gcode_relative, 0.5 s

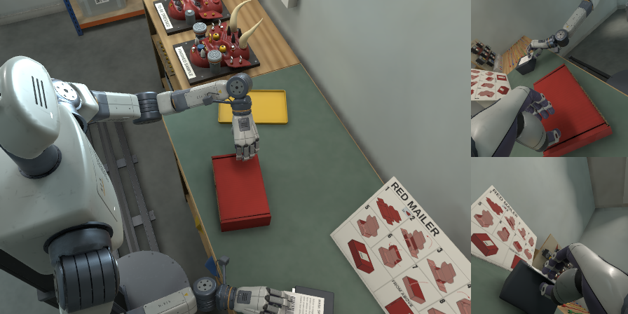R 465 -345 75, 75 -47 -47, 39 -25 88, 13, tips 15 32 124, 24 60 125, 6 59 125, -10 40 66, -21 39 60. L 521 130 141, -6 -1 -100, 17 99 -2, 27, tips 15 -26 124, 21 -68 125, 4 -68 125, -12 -69 122, -27 -71 109. Camera 254 -497 1181, 20 50 -84, 93 -37 0

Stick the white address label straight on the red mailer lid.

T1 G91 G1 X0.0 Y0.0 Z0.0 A0.0 B0.0 C0.0 S3.9
T1 M100 (thumb) 0.1 6.7 0.0
T1 M100 (index) -0.1 -1.0 -0.3
T1 M100 (middle) 0.1 2.0 -0.6
T2 G91 G1 X0.0 Y0.0 Z0.0 A0.0 B0.0 C0.0 S27.7
